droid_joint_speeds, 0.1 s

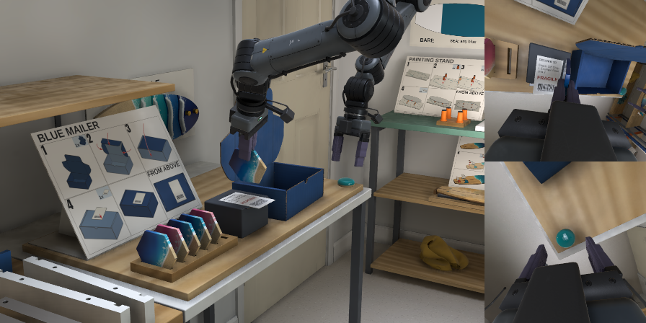R joints -25 46 -48 99 -7 -36 13, 115 -234 94, 12 17 -98, 82 -58 0, 78. L joints -10 37 -24 104 -51 -39 71, 315 187 206, 17 -35 -92, -28 -91 29, 7. Torso joints 756. Base. Camera -61 1681 589, 24 -94 -25, -97 -25 -1

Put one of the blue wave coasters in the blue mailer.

[0.00, 0.00, 0.00, 0.00, 0.00, 0.00, 0.00, 0.17, 0.06, -0.45, -0.18, -0.30, 0.04, 0.32, -0.02, 1.00, 0.000, 0.000, 0.000, 0.00]
